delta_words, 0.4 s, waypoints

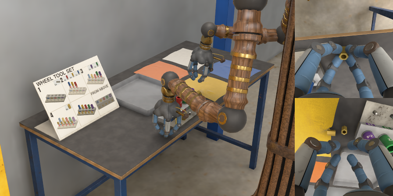R 274 1033 2170, -14 99 8, -94 -11 -32, 30, tips 0 -25 179, 25 0 179, 0 25 178, -25 0 179. L 86 1139 1784, -5 100 5, 1 5 -100, 15, tips 0 18 178, 19 0 178, -1 -17 178, -16 0 178. Base. Camera 1166, 0 47 88, 100 0 0

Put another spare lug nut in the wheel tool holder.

R up 1 tipaway 0 open 1t500500500i500500500m500500500r500500500 L up 10 tipaway 0 close 15t500494497i492499496m500508496r509500495 B500500500
